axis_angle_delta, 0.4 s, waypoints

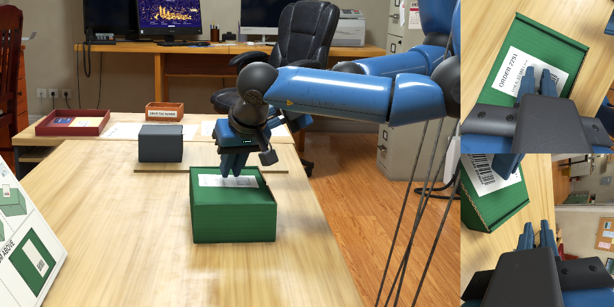R 430 -118 158, 89 3 -45, 45 1 89, 13. L 475 -25 96, 17 -55 -82, -96 -29 0, 13. Base. Camera 542 1072 421, -6 -96 -26, -100 5 2

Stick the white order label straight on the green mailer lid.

right position: 0.1 -0.4 0.4; rotation: -0.08 0.08 0.99 0.5
left position: -3.2 0.0 -1.1; rotation: -0.03 0.12 0.99 0.5
base: 0.0 0.0 0.0
